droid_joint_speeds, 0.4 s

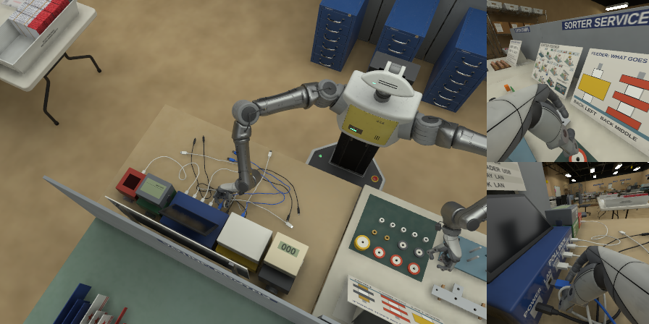R joints 89 65 -124 91 -139 58 1, 682 -493 32, 64 2 -77, 0 -100 -3, 2, tips 18 38 122, 19 63 124, 7 49 67, -11 47 59. L joints 116 104 -123 121 -126 54 -55, 559 459 223, 46 -27 -85, -50 -87 0, 12, tips 16 -31 122, 18 -71 123, 7 -47 80, -11 -43 71. Torso joints 683. Base. Camera 1136 -30 1838, -36 -24 -90, -46 89 -5

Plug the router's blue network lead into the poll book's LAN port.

[0.00, 0.01, 0.00, -0.01, 0.01, -0.01, -0.02, 1.00, 0.000, 0.000, 0.000, 0.000, 0.000, 0.000, 0.000, 0.000, 0.003, 0.000, -0.002, 0.002, 0.00, 0.00, 0.00, 0.00, 0.00, 0.00, 0.00, 0.89, 0.000, 0.000, 0.000, 0.000, 0.000, 0.000, 0.000, 0.000, 0.000, 0.000, 0.000, 0.000, 0.000, 0.000, 0.000, 0.000]
